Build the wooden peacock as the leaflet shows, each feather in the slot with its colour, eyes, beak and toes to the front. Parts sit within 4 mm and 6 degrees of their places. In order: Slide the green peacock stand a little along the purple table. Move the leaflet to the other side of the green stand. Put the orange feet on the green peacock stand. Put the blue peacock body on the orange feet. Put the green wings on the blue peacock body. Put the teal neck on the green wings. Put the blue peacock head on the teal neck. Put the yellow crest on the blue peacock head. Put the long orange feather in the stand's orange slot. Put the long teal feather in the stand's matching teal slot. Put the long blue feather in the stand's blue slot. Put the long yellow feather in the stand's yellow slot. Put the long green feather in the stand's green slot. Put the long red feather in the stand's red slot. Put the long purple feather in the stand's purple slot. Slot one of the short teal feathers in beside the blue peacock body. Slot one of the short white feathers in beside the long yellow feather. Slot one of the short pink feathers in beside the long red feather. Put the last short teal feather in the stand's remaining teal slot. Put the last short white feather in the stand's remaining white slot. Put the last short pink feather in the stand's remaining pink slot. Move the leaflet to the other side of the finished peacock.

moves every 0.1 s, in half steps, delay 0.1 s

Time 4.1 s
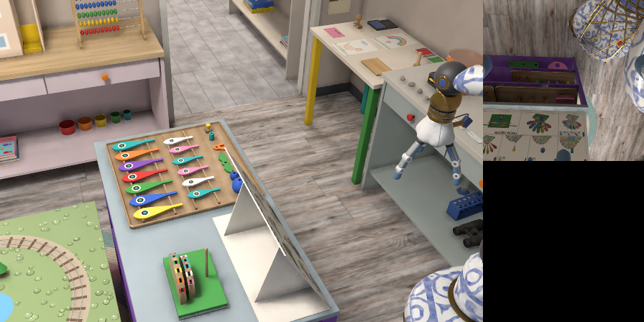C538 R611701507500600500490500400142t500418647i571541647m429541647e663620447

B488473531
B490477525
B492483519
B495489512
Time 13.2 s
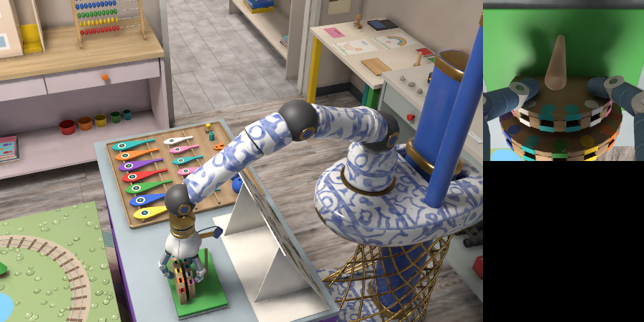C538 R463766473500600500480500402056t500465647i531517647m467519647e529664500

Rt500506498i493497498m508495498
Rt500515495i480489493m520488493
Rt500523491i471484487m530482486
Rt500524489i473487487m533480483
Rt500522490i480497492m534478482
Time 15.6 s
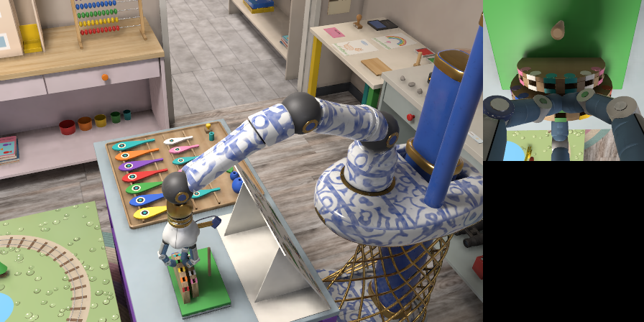C538 R461757473500600499481499402009t500492640i506502640m478508646e530660501

R504498502t500502499i496498498m508496497
R504496502t500499500i501500500m500500499
R504492502t500499500i501501500m499500500
R504490502t500498500i502501500m499500499
R504492502t500498500i502501500m499500499
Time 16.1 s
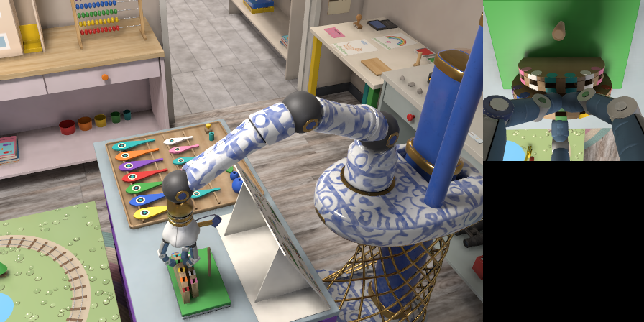C538 R462755473500600499481499402014t500490641i507503641m475510646e531659501

R506496502t500492501i508504501m497503499
R506498502t500482504i517510504m491508500
R506500502t500476505i522514505m485513500
R506500502t500475504i523515505m484513501
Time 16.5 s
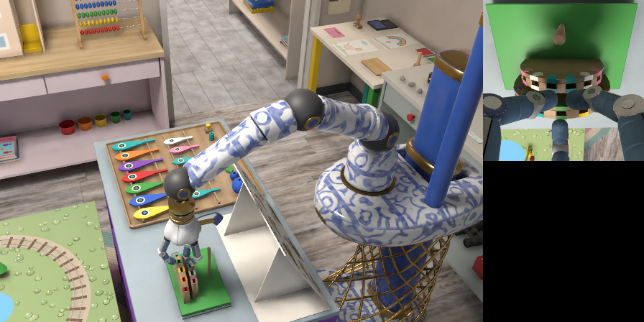C538 R463755473500600499481499402036t500477644i518509643m469515646e531658502

R508500502t500479502i520512503m487510501
R508500504i513508501m494504500
R508498504t500493500i507504500m499501500
Rm502499500
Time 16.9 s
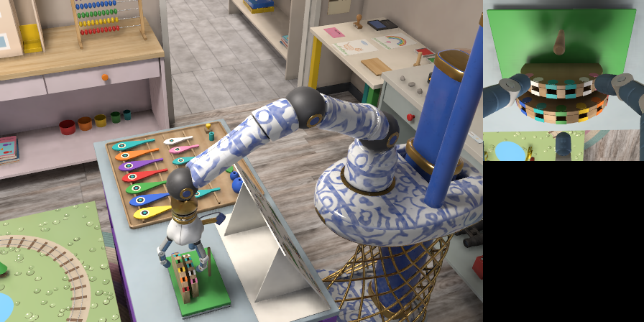C538 R464755474500600499481499402081t500453647i540523647m455526647e532656502

Ri502501500
Rm502499500
hold
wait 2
R500502500
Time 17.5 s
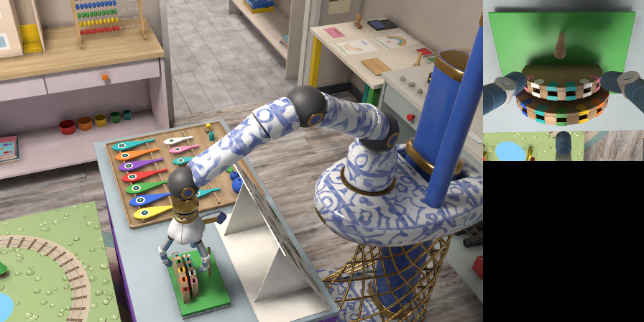C538 R465754474500600499481499402082t500451646i542524647m457524647e533656502

R500510500
R500520500
R500534500
R500544500
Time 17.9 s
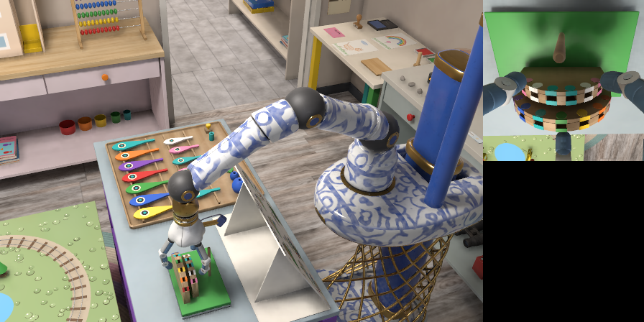C538 R465759474500600499481499402082t500451646i542524647m457524647e531658501

R500546500
R498540500
R500528502
R500518500
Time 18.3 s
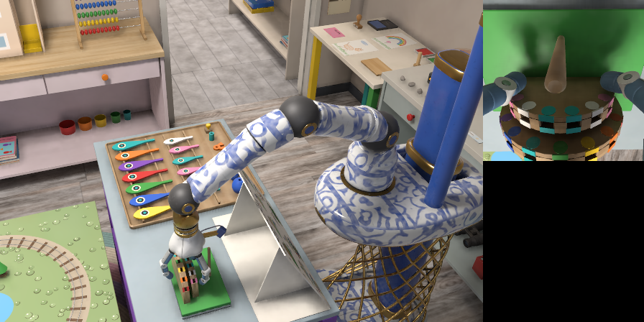C538 R465768474500600499481499402082t500451646i542524647m457524647e529663500

R500508500
hold
hold
hold
hold
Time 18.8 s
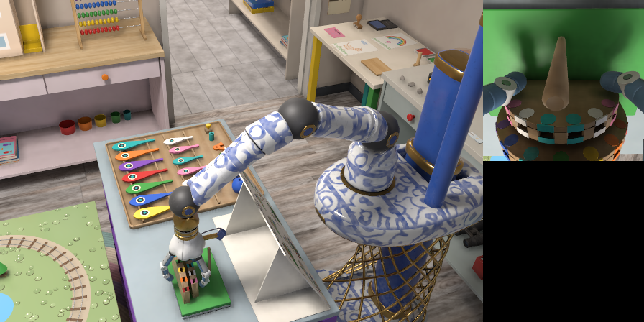C538 R465769474500600499481499402082t500451646i542524647m457524647e529663500

Rt500505500i496498500m504498500
hold
Rt500505500i496498500m504498500
Rt500505500i496497500m504498500
Rt500505500i496497500m504497500
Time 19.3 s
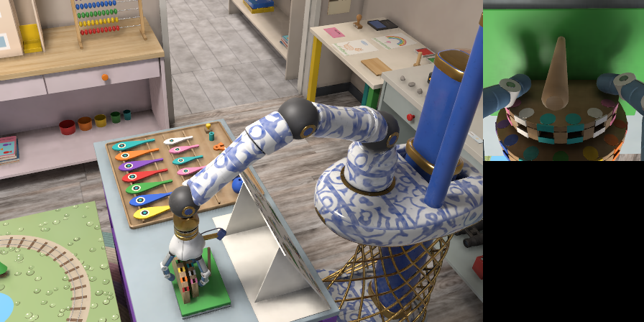C538 R465769474500600499481499402072t500457647i538522647m462522647e529663500

Rt500505500i495497500m504497500
Rt500505500i495498500m505497500
Rt500505500i495498500m505498500
Rt500505500i495497500m505498500
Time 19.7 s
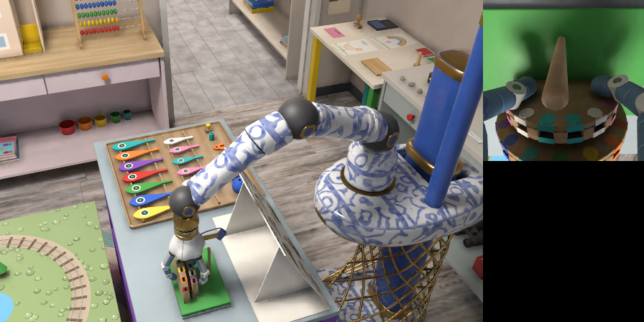C538 R465769474500600499481499402060t500463647i533519647m466519647e529663500

Rt500501500i495497500m501500500
Rt500499500i495497500
Ri495498500
R500500500i494498500
Ri494498500
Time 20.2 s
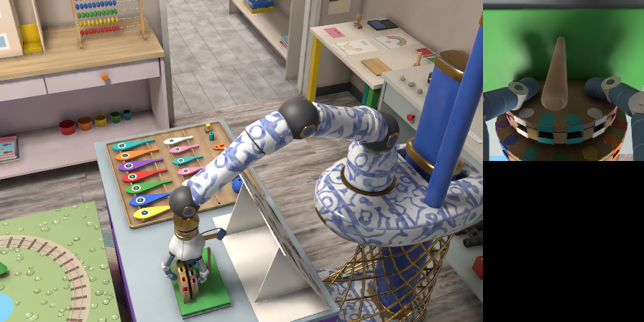C538 R465769474500600499481499402056t500464647i528515648m466520647e529663500

Ri493497499
Ri493497499
Ri492497499
Ri492498499
Ri492498499
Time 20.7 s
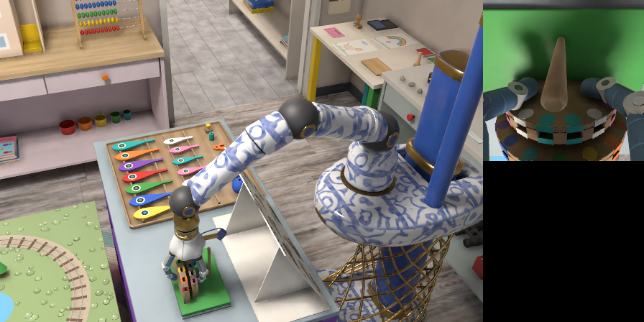C538 R465769474500600499481499402054t500464647i526512648m466520647e529663500

Ri491498499
hold
Ri490498499
Ri490498498
Ri489498498
Ri489498498
Ri489498498
Ri488498498m501499500
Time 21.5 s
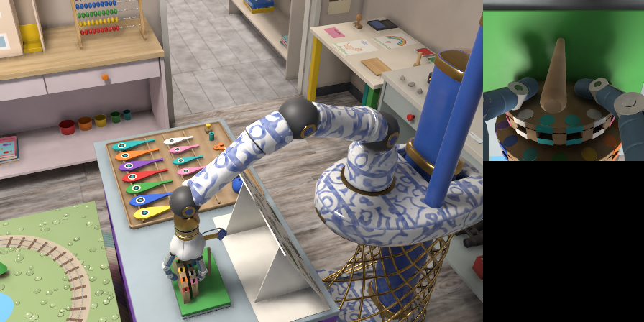C538 R465769474500600499481499402051t500464647i522508649m465520647e529663500

Ri487498498
Ri487498497
Ri486498497
Ri486498497m502500499
Ri485498497
Ri485498497
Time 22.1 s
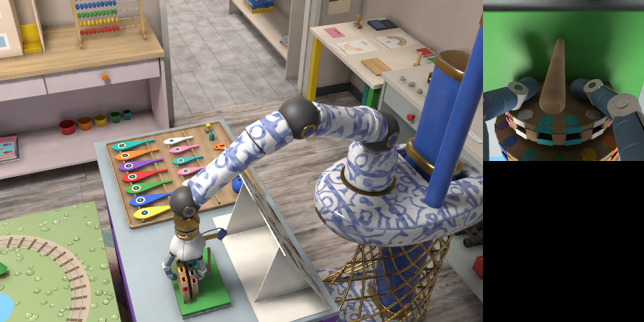C538 R465769474500600499481499402049t500464647i520505650m465520647e529663500

Rt500501500i487499496
Rt500510497i477494488m513493496
Rt500519494i467488479m525486491
Rt500523491i461486472m532482486
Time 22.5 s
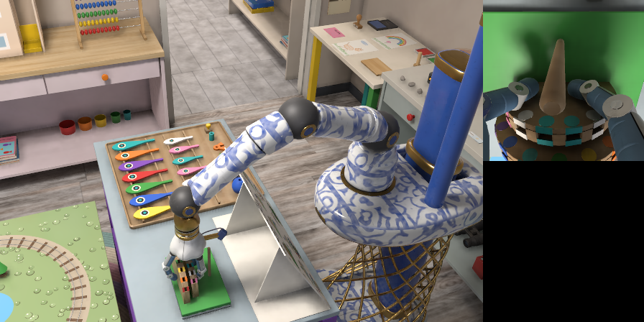C538 R465769474500600499481499402042t500469645i516500649m466520646e529663500

Ri465492476m532482486
Rt500516493i469499483m535479484
Rt500515494i473505487m532480486
R496496500500496500500i473506487m532479486
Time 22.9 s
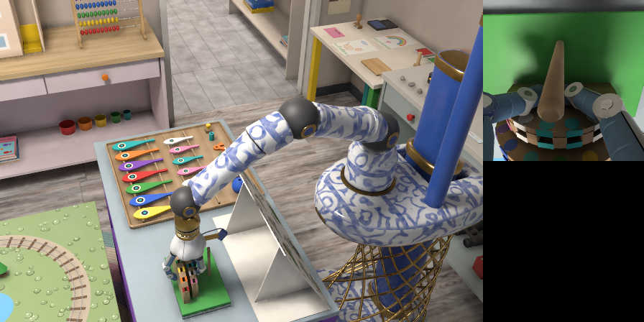C538 R465769474500600499480499402036t500476643i508489643m466521646e529663500

R496496504500494500500i472507486m531478485
R496496506500490500500
R496496508500488500500t500511495i472507486m532476485
R496496512500486500500i472508486m532475485
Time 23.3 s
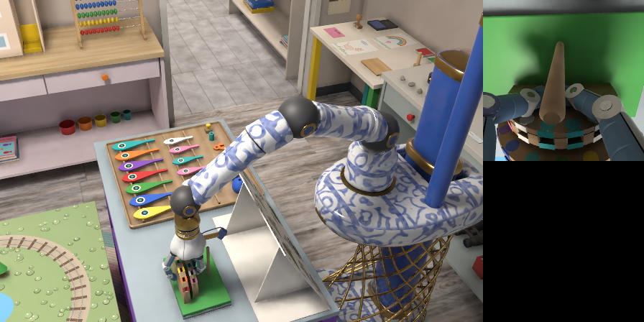C538 R465769474500600499484499401034t500479643i507491643m464522646e529662501

R496496514500484500500
R496498516502484500500t500511495i472495480m535479485
R496498518502486500500
R498498518502486500500
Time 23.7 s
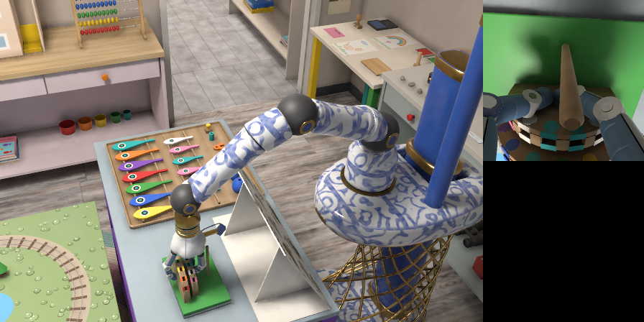C538 R465769476500600499495499400032t500481642i506493643m462522647e528661503

R498498518502486500500
R498498520502486500500
R498498520502486500500
R498500516502490498500
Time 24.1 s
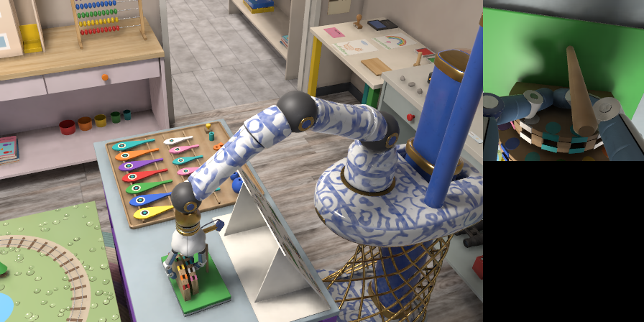C538 R465769478499600499504499400032t500482642i504493643m459521647e528660504

hold
hold
R500500508
hold
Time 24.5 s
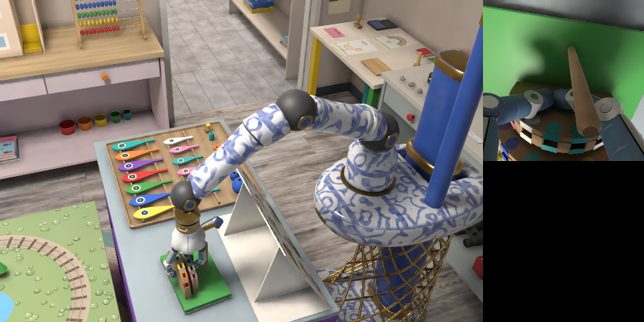C538 R465769479500600499506499400032t500482642i504493643m459521647e528660505

R500500508500496500500
hold
R500500508502494498500
R502500508502490498500
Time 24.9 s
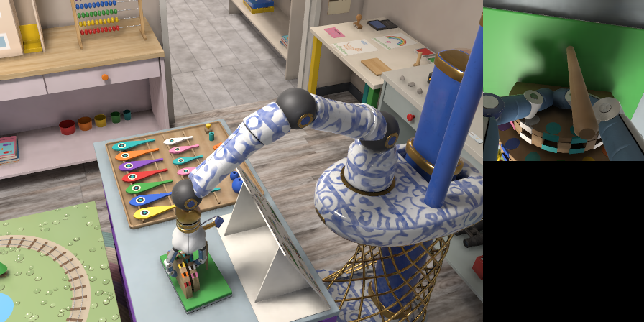C538 R465769480499600498508498400032t500482642i504493643m460522647e528660505

R502500510502488498500
R502500512502488498500
R502500512502488500500
R504500514502488500500
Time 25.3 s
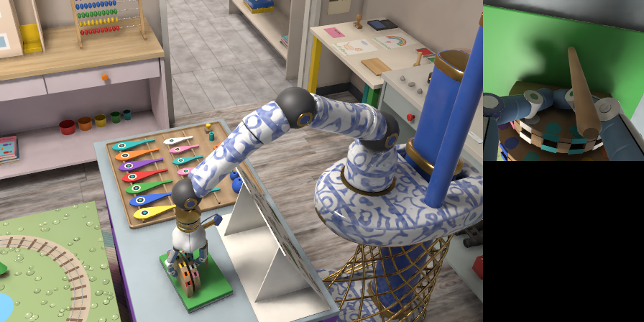C538 R465769480499600499515499401033t500482642i504493643m458520647e527659506

R504500514502486498500
R504500516502486498500
R504500514502488498500
R504500512
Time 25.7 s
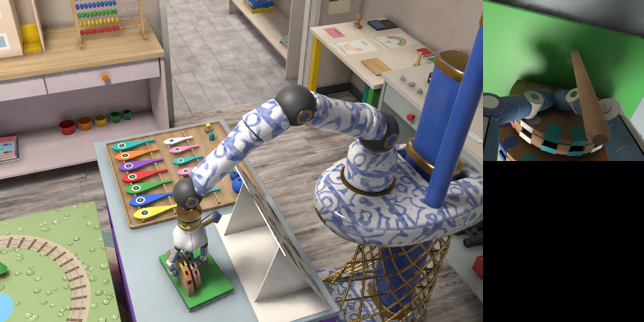C538 R465769482499600499524499403032t500483642i503494643m456519647e527658508

hold
hold
hold
Rt500503498i483494486m538482487
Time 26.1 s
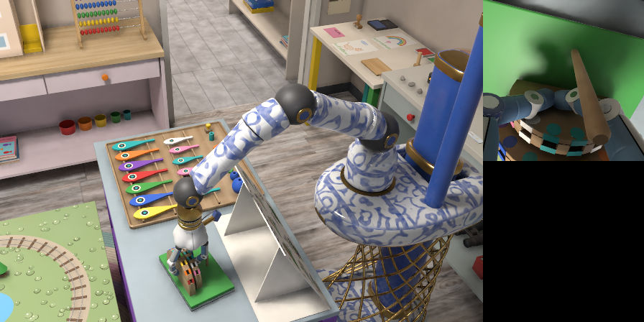C538 R466769482499600499525499403032t500483642i503494643m456519647e527658508

Rt500488503i506508500m522491496
Rt500474505i534524505m502503500
Rt500467505i542532505m495507500
Rt500470501i537528502m494508499
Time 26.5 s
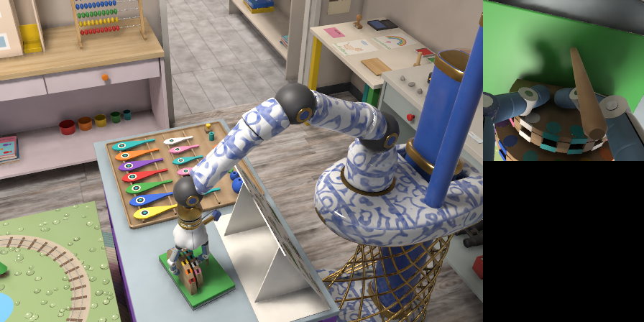C538 R466769483500600499525499403054t500465646i520506646m457521647e527658508

R502500502t500485499m494508499
Rt500496500i508507499m498504500
Rt500501500m500501500
Rm501499500
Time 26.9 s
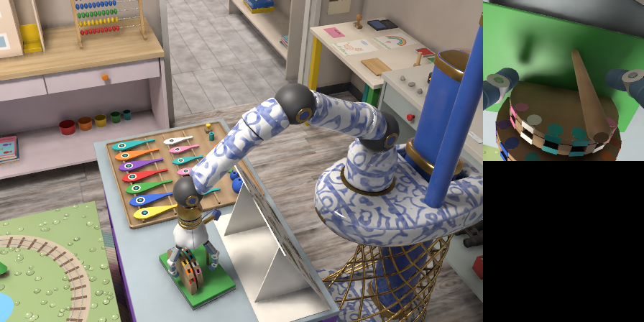C538 R466769483500600499526499403095t500445647i548528647m451529647e527658508

hold
hold
R496492498
R494478496
R494452496
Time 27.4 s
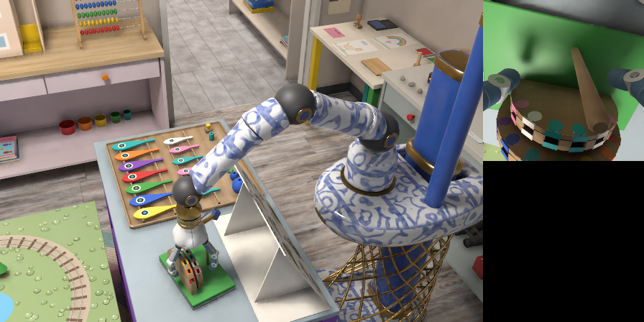C538 R465768483500600500526500403095t500445647i548528647m452528646e527658508

R496430498e520470502
R498430500
R500446498
R500470500
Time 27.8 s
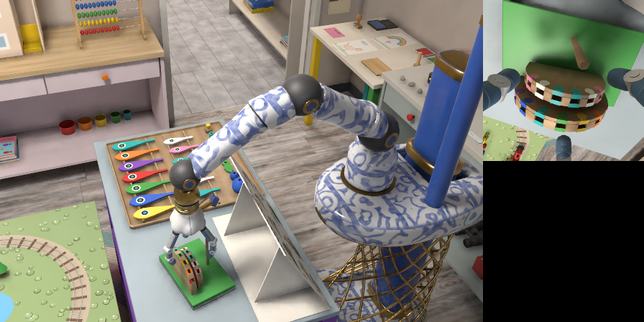C538 R465753482500600499526499403095t500445647i548528647m452528646e531652509

hold
hold
hold
R508486502498500496500t500505500i495497500m505497500
R516466504498498492500t500510500i491495500m510494500
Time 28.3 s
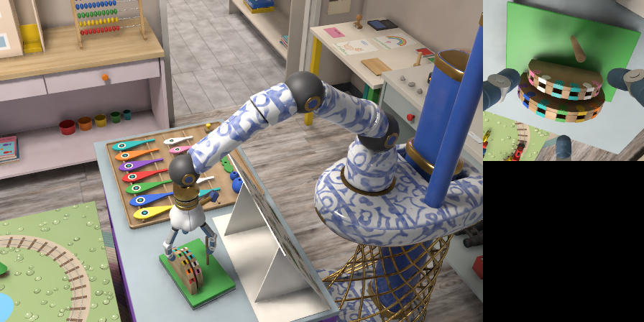C538 R465752482500600499526499403094t500445647i548528647m452528646e532651510

R526440506496490488500t500511500i490494500m511494500
R536418508496482482500t500511500i490494500m510494500
R546404510496472476500t500511500i490494500m510494500
R554398513496462472500t500512500i489494500m510494500
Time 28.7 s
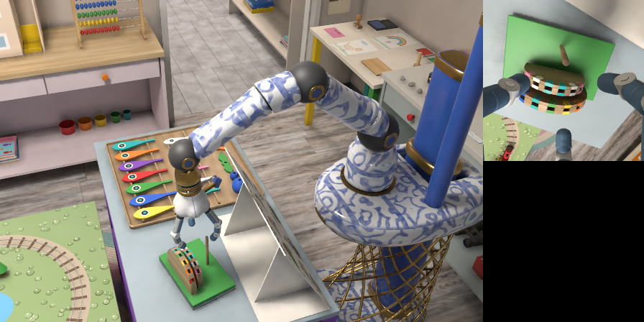C538 R472737484511599497535494406068t500458647i537521647m464521646e535644515

R566402515498452470500t500502499i497498499m503498499
R574410515500448470500t500510497i487492496m513493496
R578426515502454472500t500504500i496498500m503498500
R576444517506462478500t500503501m502499501
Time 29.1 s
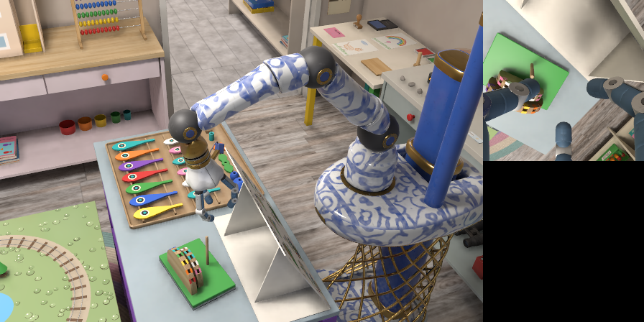C538 R487716487530595504563483424044t500469645i526515645m475515645e540638519

R562464515506476484500t500501500i497499500m502499500
R544480510506486488500t500511497i485491494m515491495
R522492504t500500501i501500501m499500501
Ri505503502
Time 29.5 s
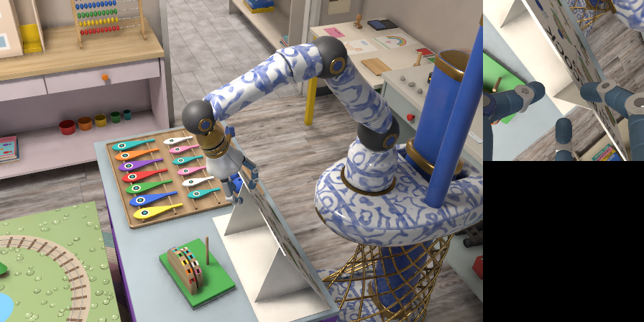C538 R499709490538591513572479434028t500476644i518510644m482511644e545634520

Rt500494502
hold
hold
hold
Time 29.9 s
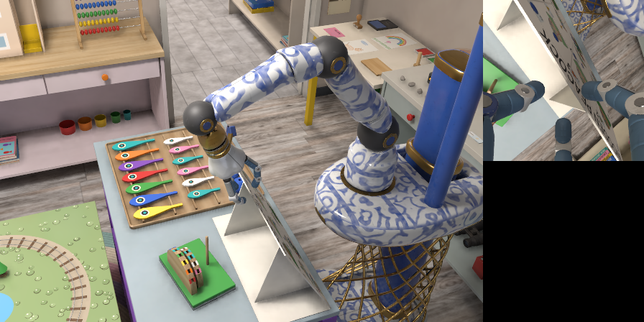C538 R499709490539591513572479434044t500470647i525515647m474515647e544634520

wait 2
R502502504
R506506508
R510510512
R514516514
R520530512
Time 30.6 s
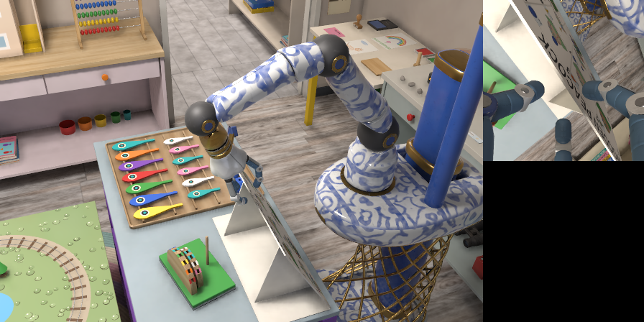C538 R501711492539591513572479434044t500470647i525515647m474515647e546633521

R522542510e512494498
R522548508
R520546508
R514534506
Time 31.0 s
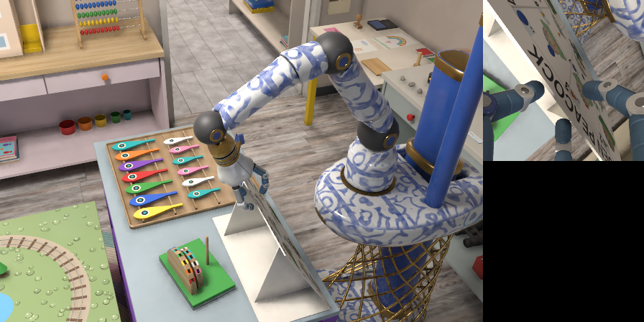C538 R505721494539591514572479434044t500470647i526515647m474515647e547632521

R508520502
R504508500
hold
hold
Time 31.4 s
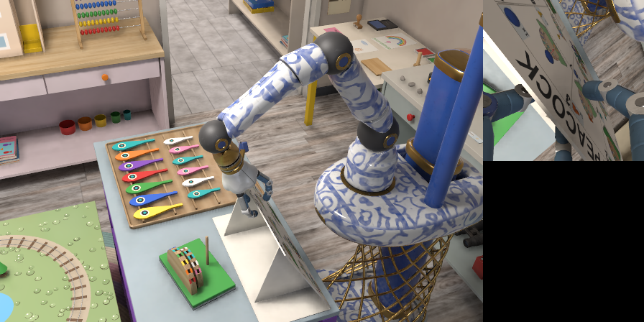C538 R507725495539591514572479434044t500470647i526515647m474515647e547632521

Rt500503500i498498500m503499500
Rt500505500i496497500m505498500
Rt500505500i496497500m505497500
Rt500505500i495498500m505497500
Rt500505500i495498500m505497500
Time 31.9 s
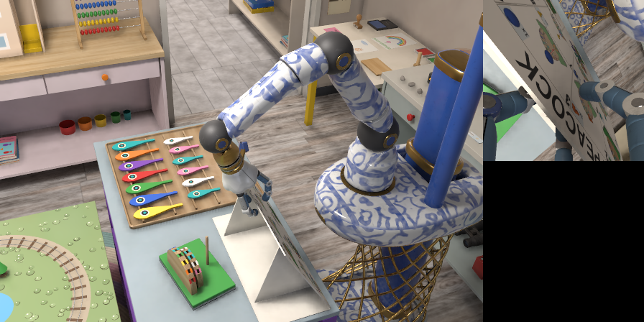C538 R507725495539591513572479434034t500475647i522512647m479513647e547632521

Rt500505500i495498500m505497500
Rt500505500i496497500m505497500
Rt500505500i496497500m505497500
Rt500505500i495497500m505497500
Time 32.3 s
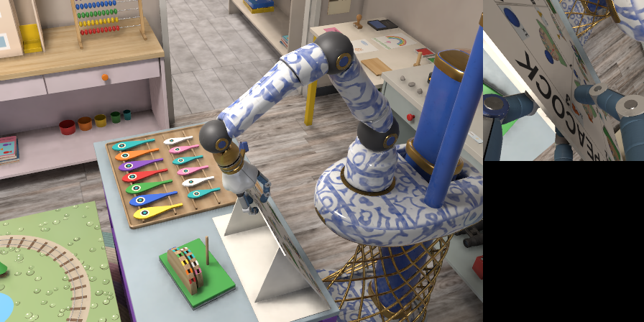C538 R507725495539591513572479434023t500480647i517510647m483510647e547632521

Rt500505500i495497500m505497500
Rt500505500i495497500m505497500
Rt500505500i495497500m505497500
Rt500505500i495497500m505497500
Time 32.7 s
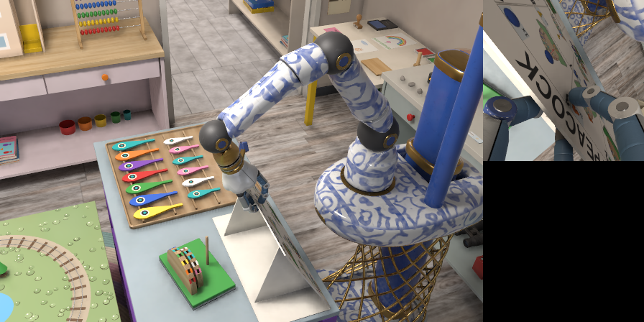C538 R507725495539591513572479434009t500487647i512507647m490506647e547632521

Rt500505500i499500499m505497499
Rt500505500i500500499m505497499
Rt500503498i494496497m505497497
Rt500508494i485492492m512493492
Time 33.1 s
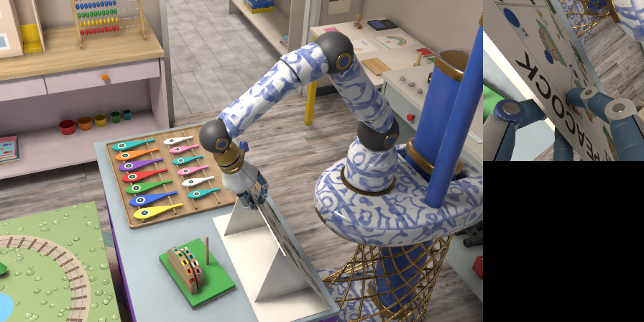C538 R507725495539591514572479434002t500492647i511506647m494503647e547632521

Rt500512493i481489489m516491489
R502498500
R508494502t500511494
R516490506
R526484510
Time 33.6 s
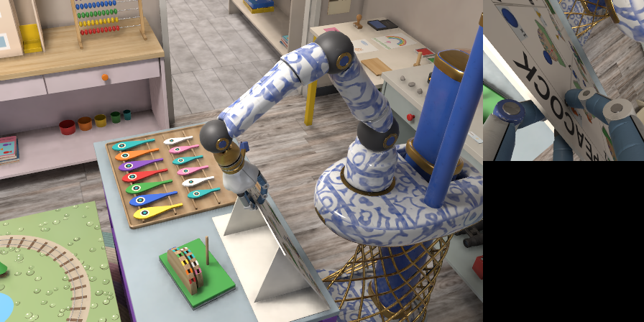C538 R508724495539591513572479434000t500493646i509505647m494503646e549631522

R534478512
R540476514t500512493i481489488m517491488
R540474514t500514492i479488486m519490486
R530470512t500516490i477487484m521488484
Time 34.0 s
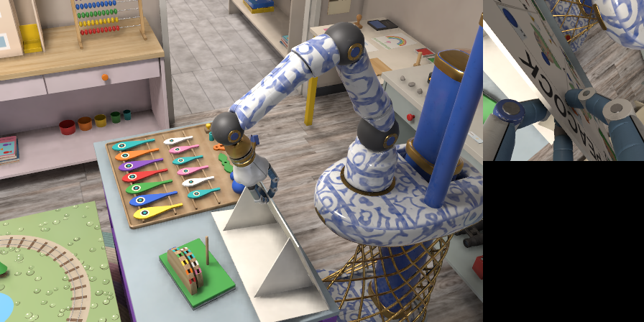C538 R516720498538591513572479434000t500493646i509505647m494503646e557626525

R520466508
R510464504m521489484
R504468500t500515491
R500480500
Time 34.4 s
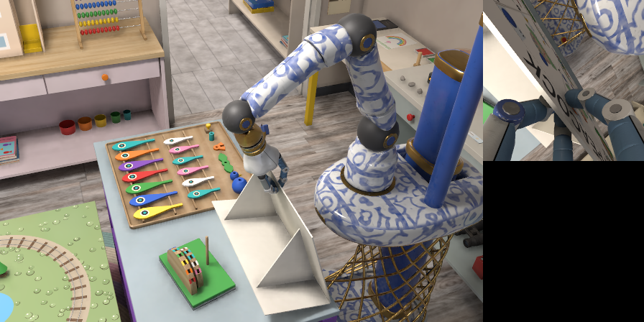C538 R520713500538591513572479434000t500493646i509505647m494502646e561623528

hold
hold
hold
R498496494500504500500
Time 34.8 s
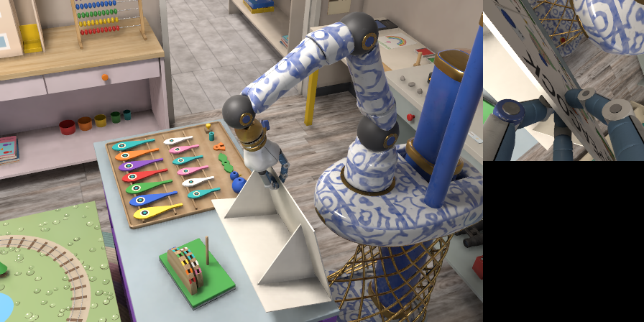C538 R520711500539591514572479434000t500493646i509505647m494502646e561623528

R496494486500508500500
R494492476500514498500
R492488466500522500500
R488486456500530500500
